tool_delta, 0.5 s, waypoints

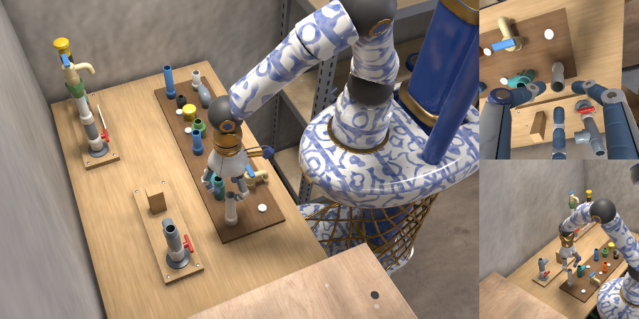R -29 928 662, 1 100 -1, -36 0 -93, 44, tips 0 -30 146, 25 15 147, -26 15 146. Base. Camera 1091, 0 78 63, 100 0 0

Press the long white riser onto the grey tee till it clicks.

R498499519500500500501t500500500i500500500m500500500 B500500500
